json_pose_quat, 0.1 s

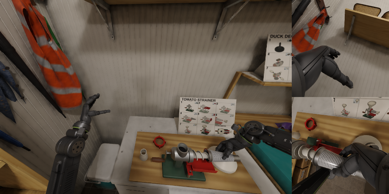R 416 -354 166, -61 60 -52, 64 -1 -77, 37, tips 14 14 104, 17 65 105, 3 62 105, -11 58 102, -23 59 92. L 509 242 401, 77 -63 0, -53 -64 -55, 81, tips 13 10 103, 18 -89 104, 3 -90 105, -11 -90 102, -24 -88 86. Base. Camera 142 5 685, 84 6 -54, 7 -100 0
{"right": {"position": [0.416, -0.354, 0.166], "rotation": [0.485, -0.704, -0.512, 0.081], "gripper": 0.037, "thumb": [0.014, 0.014, 0.104], "index": [0.017, 0.065, 0.105], "middle": [0.003, 0.062, 0.105], "ring": [-0.011, 0.058, 0.102], "little": [-0.023, 0.059, 0.092]}, "left": {"position": [0.509, 0.242, 0.401], "rotation": [0.036, 0.568, -0.420, 0.706], "gripper": 0.081, "thumb": [0.013, 0.010, 0.103], "index": [0.018, -0.089, 0.104], "middle": [0.003, -0.090, 0.105], "ring": [-0.011, -0.090, 0.102], "little": [-0.024, -0.088, 0.086]}, "base": [0.000, 0.000, 0.000]}

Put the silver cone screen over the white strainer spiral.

{"right": {"position": [0.416, -0.319, 0.167], "rotation": [0.486, -0.704, -0.512, 0.080], "gripper": 0.023, "thumb": [0.015, 0.036, 0.098], "index": [0.017, 0.051, 0.103], "middle": [0.003, 0.055, 0.103], "ring": [-0.011, 0.055, 0.102]}}
